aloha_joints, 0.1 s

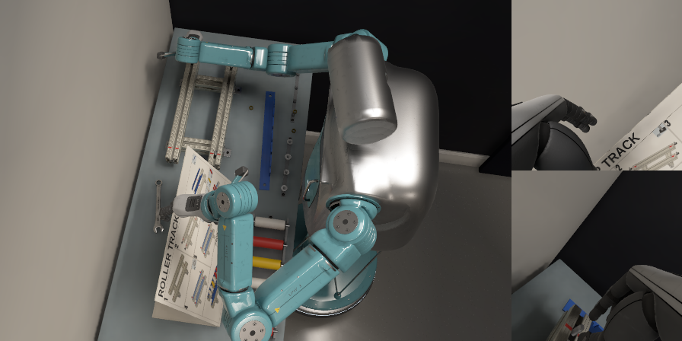R joints 46 19 -20 72 -15 -109 89, 553 -407 887, 1 -8 -100, 0 -100 8, 9, tips 15 30 124, 15 64 126, 6 43 74. L joints 71 49 -32 134 64 -115 59, 420 236 1142, 0 0 -100, -100 0 0, 96, tips 15 12 123, 21 -106 124, 4 -106 125. Torso joints 328. Base. Camera 262 657 2365, 2 -42 -91, -99 -14 4
[1.233, 0.860, -0.561, 2.346, 1.122, -2.013, 1.038, 1.00, 0.015, 0.012, 0.123, 0.021, -0.106, 0.124, 0.004, -0.106, 0.125, 0.807, 0.338, -0.350, 1.250, -0.267, -1.904, 1.553, 0.09, 0.015, 0.030, 0.124, 0.015, 0.064, 0.126, 0.006, 0.043, 0.074, 0.328, 0.000, 0.000, 0.000]

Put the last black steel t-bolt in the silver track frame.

[1.235, 0.858, -0.562, 2.349, 1.123, -2.016, 1.041, 1.00, 0.015, 0.012, 0.123, 0.021, -0.106, 0.124, 0.004, -0.106, 0.125, 0.667, 0.453, -0.298, 1.546, -0.194, -1.979, 1.446, 0.09, 0.015, 0.029, 0.124, 0.015, 0.064, 0.126, 0.006, 0.044, 0.074, 0.328, 0.000, 0.000, 0.000]
